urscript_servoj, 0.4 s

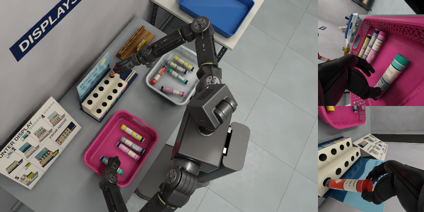R joints 91 75 -124 112 7 -8 14, 524 -300 272, 71 -18 -68, 26 97 1, 25, tips 13 20 104, 21 57 105, 6 57 105, -8 34 48, -18 34 43. L joints 27 55 -72 99 90 -30 -96, 378 167 74, 37 -10 -92, 27 96 0, 35, tips 13 -15 105, 20 -63 106, 5 -63 105, -8 -33 55, -18 -33 50. Torso joints 909. Base. Camera 262 392 1641, -1 -38 -93, -94 -31 14
servoj([1.5947, 1.3137, -2.1633, 1.9510, 0.1175, -0.1399, 0.2514]) # right
rq_move(177) # right
set_thumb([0.013, 0.020, 0.104]) # right
set_index([0.021, 0.057, 0.105]) # right
set_middle([0.006, 0.057, 0.105]) # right
set_ring([-0.008, 0.034, 0.048]) # right
set_little([-0.018, 0.034, 0.043]) # right
servoj([0.4711, 0.9682, -1.2582, 1.7297, 1.5701, -0.5223, -1.6678]) # left
rq_move(145) # left
set_thumb([0.013, -0.015, 0.105]) # left
set_index([0.020, -0.063, 0.106]) # left
set_middle([0.005, -0.063, 0.105]) # left
set_ring([-0.008, -0.033, 0.055]) # left
set_little([-0.018, -0.033, 0.050]) # left
set_torso([0.909])
set_base([0.000, 0.000, 0.0000])

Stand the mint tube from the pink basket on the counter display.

servoj([1.5743, 1.3127, -2.1456, 1.9446, 0.1049, -0.1380, 0.2587]) # right
rq_move(223) # right
set_thumb([0.015, 0.039, 0.099]) # right
set_index([0.019, 0.046, 0.102]) # right
set_middle([0.005, 0.048, 0.101]) # right
servoj([0.4672, 0.9624, -1.2547, 1.7159, 1.5888, -0.5249, -1.6899]) # left
set_little([-0.018, -0.033, 0.049]) # left
